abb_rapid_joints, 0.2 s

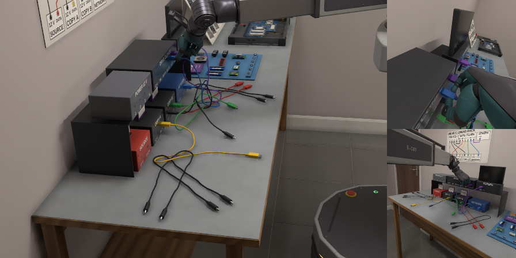R joints -35 88 218 -38 -78 123, 750 340 190, 41 22 -89, 29 -95 -10, 0, tips 18 31 107, 19 58 104, 7 33 70, -8 29 65, -17 31 57. Torso joints 697. Base. Camera 2 1821 777, 38 -80 -46, -91 -41 -4
MoveAbsJ [-34.7,88.0,218.0,-38.5,-77.6,123.1], vmax, fine, tool0;
g_MoveTo 0.0;
Set_thumb [18.4,31.3,106.9];
Set_index [19.0,58.3,104.5];
Set_middle [6.7,32.7,70.0];
Set_ring [-7.9,28.8,64.9];
Set_little [-17.3,30.7,56.9];
Set_torso [696.5];
Set_base [0.0,0.0,0.0];

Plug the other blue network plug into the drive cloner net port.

MoveAbsJ [-34.7,88.0,218.8,-38.5,-77.7,123.0], vmax, fine, tool0;
g_MoveTo 12.0;
Set_thumb [17.4,23.4,105.0];
Set_index [16.9,68.4,106.0];
Set_middle [6.7,34.2,77.6];
Set_ring [-8.3,29.3,70.9];
Set_little [-17.3,31.2,61.4];
Set_base [0.1,0.0,0.0];
